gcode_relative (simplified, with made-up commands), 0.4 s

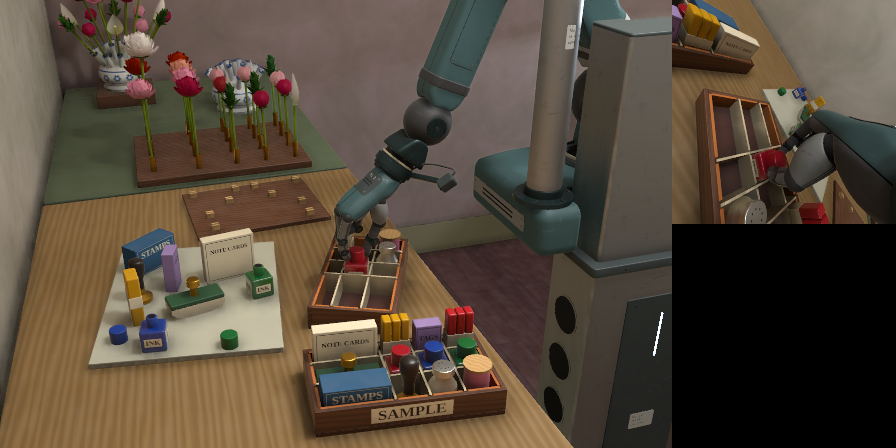R 43 441 74, 15 7 -99, -22 98 3, 11, tips 16 29 124, 16 64 126, 7 45 62. Base. Camera -974 740 637, 87 -23 -44, -26 -96 -2

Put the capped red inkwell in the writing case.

G91 G1 X-0.2 Y0.1 Z-9.8 A0.0 B0.0 C0.0 S0.0
